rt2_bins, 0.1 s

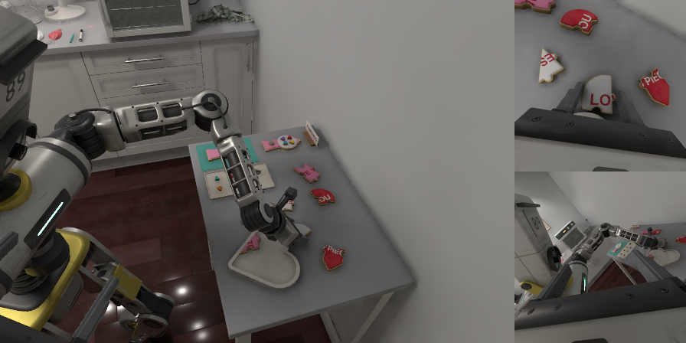R 279 -147 442, 2 98 -18, 92 -9 -39, 110. L 568 253 18, 50 42 -76, 64 -76 0, 61. Base. Camera 521 -296 790, -9 70 -71, 99 16 3

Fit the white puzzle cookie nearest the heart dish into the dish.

0 128 128 128 128 128 128 0 128 128 130 128 128 128 121 128 128 128
